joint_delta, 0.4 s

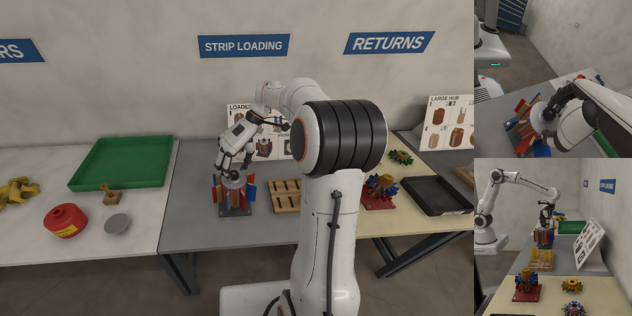R joints 1 22 92 -1 105 -159, 537 103 201, -1 1 -100, -46 89 1, 56, tips 22 31 177, 36 110 179, 9 107 179, -14 58 94, -31 56 84. Torso joints 505. Base. Camera 22 149 756, 72 -6 -69, -9 -100 0

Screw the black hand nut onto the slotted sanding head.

R481470537522464528492t500500500i498492499m500494499r500500499l501500500 B500500500
